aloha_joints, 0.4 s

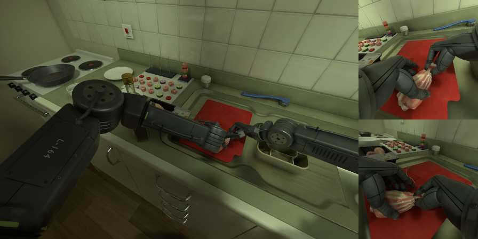R joints 74 69 -93 111 74 -27 54, 516 -198 19, -5 56 -83, 100 8 -1, 0, tips 11 35 103, 21 39 105, 5 42 103, -8 36 47, -18 35 43. L joints 95 0 -114 95 42 -58 135, 500 -170 24, 6 -47 -88, -99 -11 0, 51, tips 14 -6 105, 17 -87 105, 3 -53 106, -11 -51 103, -23 -50 92. Torso joints 747. Base. Head 1 44. Camera 136 -1 491, 72 1 -70, 2 -100 0
[1.653, -0.002, -1.981, 1.658, 0.729, -1.015, 2.349, 0.64, 0.014, -0.006, 0.105, 0.017, -0.087, 0.105, 0.003, -0.053, 0.106, -0.011, -0.051, 0.103, -0.023, -0.050, 0.092, 1.297, 1.200, -1.625, 1.932, 1.295, -0.472, 0.939, 0.00, 0.011, 0.035, 0.103, 0.021, 0.039, 0.105, 0.005, 0.042, 0.103, -0.008, 0.036, 0.047, -0.018, 0.035, 0.043, 0.747, 0.000, 0.000, 0.000, 0.016, 0.768]

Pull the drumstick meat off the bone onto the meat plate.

[1.653, -0.003, -1.982, 1.658, 0.728, -1.015, 2.350, 0.44, 0.013, -0.008, 0.105, 0.017, -0.087, 0.105, 0.003, -0.044, 0.105, -0.011, -0.042, 0.102, -0.023, -0.043, 0.092, 1.299, 1.203, -1.624, 1.934, 1.301, -0.474, 0.935, 0.00, 0.014, 0.045, 0.100, 0.017, 0.032, 0.101, 0.005, 0.041, 0.102, -0.008, 0.035, 0.048, -0.018, 0.035, 0.043, 0.747, 0.000, 0.000, 0.000, 0.018, 0.768]
